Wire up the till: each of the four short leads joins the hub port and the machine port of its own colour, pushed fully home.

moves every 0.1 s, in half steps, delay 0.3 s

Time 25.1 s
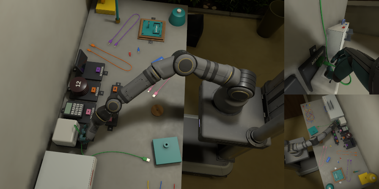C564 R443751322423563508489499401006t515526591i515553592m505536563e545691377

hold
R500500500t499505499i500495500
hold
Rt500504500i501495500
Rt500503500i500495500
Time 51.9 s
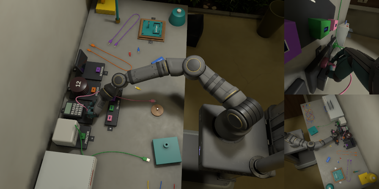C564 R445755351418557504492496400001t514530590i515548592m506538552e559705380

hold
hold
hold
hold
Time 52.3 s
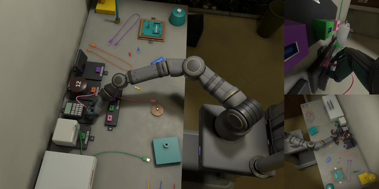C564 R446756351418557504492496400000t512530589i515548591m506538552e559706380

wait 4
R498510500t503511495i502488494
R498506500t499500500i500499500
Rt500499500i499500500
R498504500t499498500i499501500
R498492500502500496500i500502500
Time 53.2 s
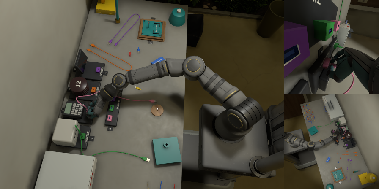C564 R446756351418557504492496400000t512530589i516548591m506538552e559706380

R498476500503502490500t501499500
R498464498505504486500t501499500i500501500
R500456498505506486500
R500466500505506490500
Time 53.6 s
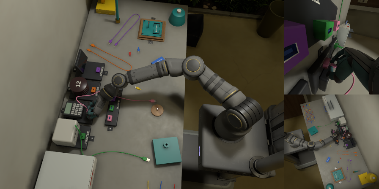C564 R446756351419558504492496400003t511528589i515550591m506538552e559706380

hold
R500492500t501500500i500501500m500499504
Rt502500501m500499505
Rm500500505
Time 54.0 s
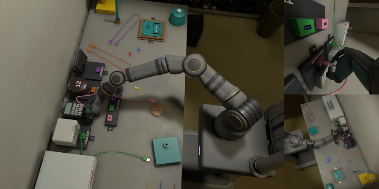C564 R446751351423563508489499401004t512527589i515551591m506538552e558698378

Rm500500505
Rt501500501m500500505
hold
hold
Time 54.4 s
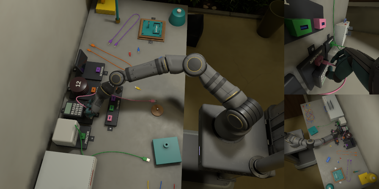C564 R446750351424564509488500401005t514527590i515552591m506537557e558697378

R500502500
Rm499500501
hold
R500500500
Rm500500501
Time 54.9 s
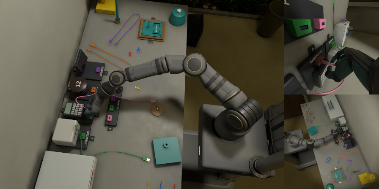C564 R446750351424564509488500401005t514527591i515552591m506537561e558697378

hold
Rm500500501
Rt500505500i500495500
hold
Ri500495500
Rt500503500i500495500
Rt500503500i500500499
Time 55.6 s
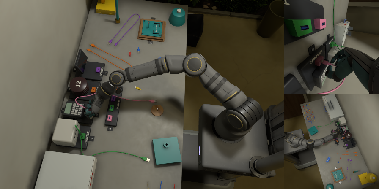C564 R446750351424564509488500401001t514529591i515550592m505536562e558697378

Rt500499499i500499499
Rt501506496i501492496m500500499
Rt502512492i503486492m500500497
Rt503517489i504483488
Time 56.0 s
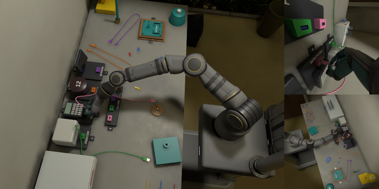C564 R446750351424564509488500401000t514533591i515548592m505536563e558697378

Ri504484489m500500497
R500502500m500500497
R500504500
R500508500m500500497
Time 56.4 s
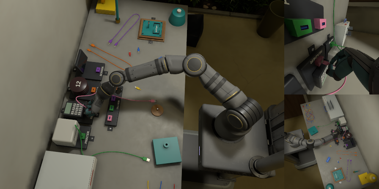C564 R446750351424564509488500401000t515533590i516545591m505536559e558697378

R500512502
R500516502
R500520502m500500498
R498522502
R498524502
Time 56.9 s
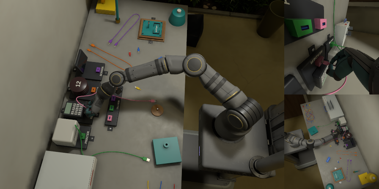C564 R446750351424564509488500401000t514534589i516545591m505536556e558697378

R498524502m500501498
R498522502500498498500
hold
hold
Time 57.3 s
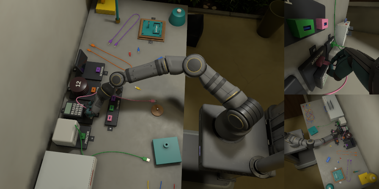C564 R445751351423564509488500401000t514534589i516546591m505536554e557698378

R500520500
hold
hold
hold
hold
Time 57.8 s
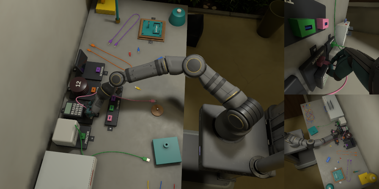C564 R445751351423564508489499401000t514534589i516546591m505537553e557699377

hold
R498522500
R498526500
hold
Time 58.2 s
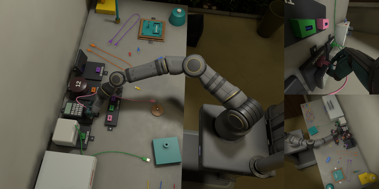C564 R446751351423564508489499401000t514534589i516546591m505537553e557699378

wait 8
R500514500t503514492i503486491m500500501
R500502500500500500500t502505497i501495496m500500504
R500500500t501493502i499506500m500500505
R502496500t501489501i499510500m500499508
